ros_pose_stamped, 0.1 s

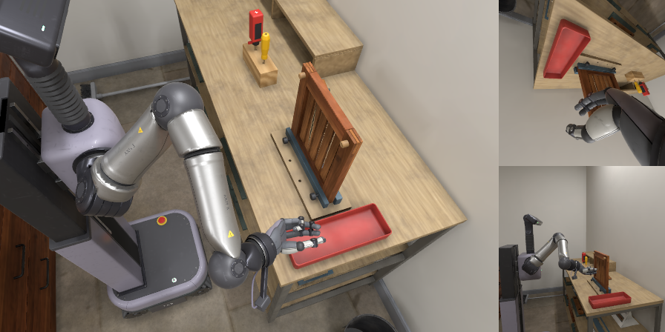R 468 -400 261, 97 -24 3, 21 75 -63, 26, tips 12 20 104, 20 59 106, 5 58 106, -8 34 56. Base. Camera 260 -578 877, 18 51 -84, 95 -32 1
pose: {position: {x: 0.4678, y: -0.4002, z: 0.2615}, orientation: {x: -0.152, y: 0.678, z: -0.320, w: 0.644}}
gripper: {position: 0.0259}
thumb: {thumb_x: 0.0124, thumb_y: 0.0200, thumb_z: 0.1045}
index: {index_x: 0.0196, index_y: 0.0588, index_z: 0.1055}
middle: {middle_x: 0.0051, middle_y: 0.0583, middle_z: 0.1055}
ring: {ring_x: -0.0085, ring_y: 0.0338, ring_z: 0.0558}
base: {forward: 0.0000, left: 0.0000, turn_left: 0.000}

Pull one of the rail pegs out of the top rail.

pose: {position: {x: 0.4926, y: -0.3679, z: 0.2409}, orientation: {x: -0.027, y: 0.714, z: -0.212, w: 0.667}}
thumb: {thumb_x: 0.0123, thumb_y: 0.0198, thumb_z: 0.1045}
index: {index_x: 0.0196, index_y: 0.0588, index_z: 0.1058}
ring: {ring_x: -0.0090, ring_y: 0.0338, ring_z: 0.0554}
base: {forward: -0.0002, left: 0.0001, turn_left: 0.000}
